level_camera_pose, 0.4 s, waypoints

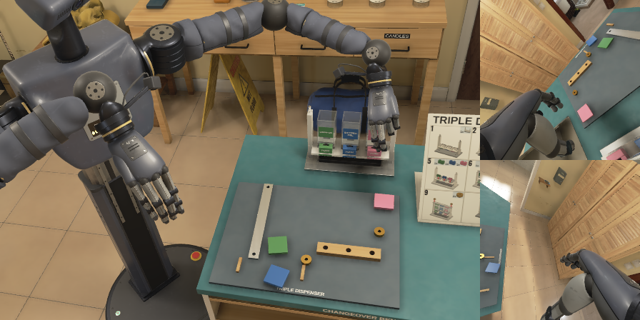R -234 678 624, 0 100 0, 64 0 -77, 96, tips 15 -12 123, 21 106 124, 4 106 125, -13 107 122, -28 104 102. L 274 921 988, 23 97 -6, 23 1 97, 64, tips 15 -8 124, 23 -87 126, 6 -88 125, -10 -40 66, -22 -39 59. Base. Camera 1123, -8 70 71, 99 12 0
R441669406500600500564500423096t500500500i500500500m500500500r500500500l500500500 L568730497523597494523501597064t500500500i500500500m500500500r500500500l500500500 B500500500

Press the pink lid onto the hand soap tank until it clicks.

L569751482522597494523500597063t500501500i500501500m500502500r500500501l500500501
